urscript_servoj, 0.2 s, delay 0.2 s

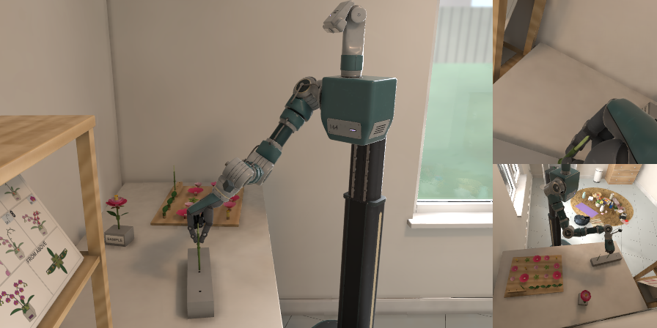R joints 38 12 -37 83 -6 -90 81, 654 -92 157, 18 11 -98, 68 -73 4, 0, tips 15 40 124, 16 55 125, 7 45 63, -10 42 56, -22 42 51. Torso joints 817. Base. Camera 1376 856 727, -67 -69 -28, -72 69 0
servoj([0.6606, 0.2026, -0.6507, 1.4547, -0.1065, -1.5692, 1.4136])
rq_move(255)
set_thumb([0.015, 0.040, 0.124])
set_index([0.016, 0.055, 0.125])
set_middle([0.007, 0.045, 0.063])
set_ring([-0.010, 0.042, 0.056])
set_little([-0.022, 0.042, 0.051])
set_torso([0.817])
set_base([0.000, 0.000, 0.0000])

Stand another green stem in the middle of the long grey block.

servoj([0.6531, 0.2017, -0.6520, 1.4432, -0.1118, -1.5527, 1.4191])
set_thumb([0.017, 0.051, 0.121])
set_index([0.018, 0.044, 0.121])
set_middle([0.007, 0.044, 0.064])
set_ring([-0.011, 0.042, 0.056])
set_little([-0.021, 0.041, 0.051])
set_base([0.000, 0.000, -0.0002])
